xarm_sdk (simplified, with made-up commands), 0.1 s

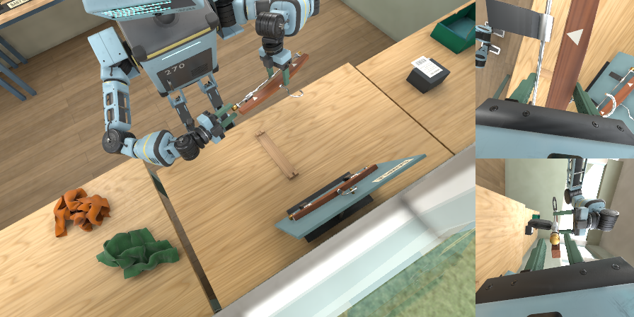R 488 48 283, -27 96 -1, -36 -9 93, 34. L 458 266 293, 21 5 -98, 94 27 21, 68. Base. Camera 1051 -110 1074, -43 10 -90, 46 88 -12
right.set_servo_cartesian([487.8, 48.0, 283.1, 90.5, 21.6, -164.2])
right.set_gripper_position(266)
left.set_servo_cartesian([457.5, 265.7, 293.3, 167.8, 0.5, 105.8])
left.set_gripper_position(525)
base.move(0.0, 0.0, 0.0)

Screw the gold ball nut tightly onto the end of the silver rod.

right.set_servo_cartesian([487.8, 48.2, 282.9, 90.8, 49.0, -163.8])
left.set_servo_cartesian([457.2, 265.6, 294.1, 167.8, 0.7, 105.8])
left.set_gripper_position(217)
base.move(-0.1, 0.1, 0.0)
